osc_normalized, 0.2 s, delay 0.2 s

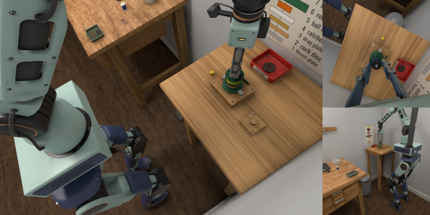R 552 -81 961, -1 0 -100, 76 65 -1, 38. Base. Camera 246 -355 1479, 8 48 -87, 85 -49 -19

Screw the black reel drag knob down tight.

[0.002, -0.003, 0.000, -0.005, 0.000, 0.026, 0.75, 0.000, 0.000, 0.000]
